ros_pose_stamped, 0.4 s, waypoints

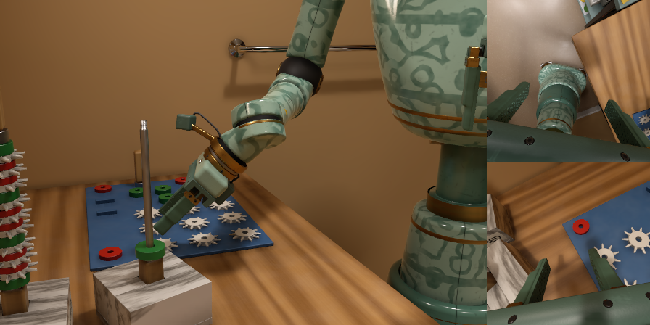R 316 -475 91, 23 -66 -71, -95 -33 0, 57. L 349 4 282, 0 0 -100, -1 -100 0, 110. Base. Camera 977 -145 393, -92 -28 -28, -29 96 1
right_pose: {position: {x: 0.3162, y: -0.4749, z: 0.0907}, orientation: {x: 0.753, y: -0.537, z: 0.309, w: 0.221}}
right_gripper: {position: 0.0570}
left_pose: {position: {x: 0.3491, y: 0.0043, z: 0.2819}, orientation: {x: -1.000, y: 0.004, z: 0.000, w: 0.001}}
left_gripper: {position: 0.1100}
base: {forward: 0.0000, left: 0.0000, turn_left: 0.000}

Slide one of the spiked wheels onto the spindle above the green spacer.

right_pose: {position: {x: 0.2632, y: -0.5149, z: 0.0673}, orientation: {x: 0.707, y: -0.595, z: 0.291, w: 0.248}}
left_pose: {position: {x: 0.3488, y: 0.0042, z: 0.2820}, orientation: {x: -1.000, y: 0.004, z: 0.000, w: 0.001}}
base: {forward: -0.0001, left: 0.0001, turn_left: -0.001}
